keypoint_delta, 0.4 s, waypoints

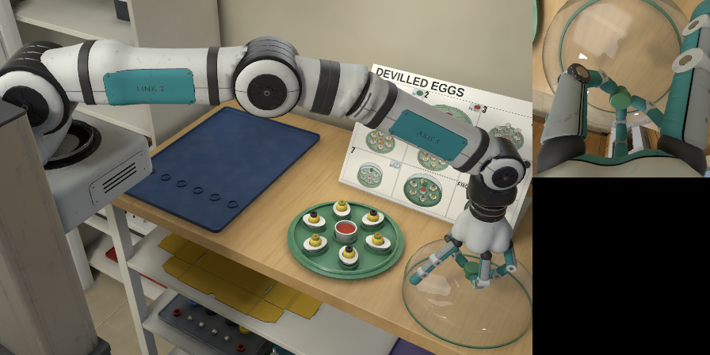R 361 800 780, 0 100 0, 51 0 -86, 29, tips 0 -23 133, 111 -36 131, 13 18 133, -13 18 133, -112 -36 129. Base. Camera 867, -2 58 81, 100 4 0

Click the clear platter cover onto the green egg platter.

R500500500508501487492501514t500503497i495502505m498497497r503496497l506502505 B500500500
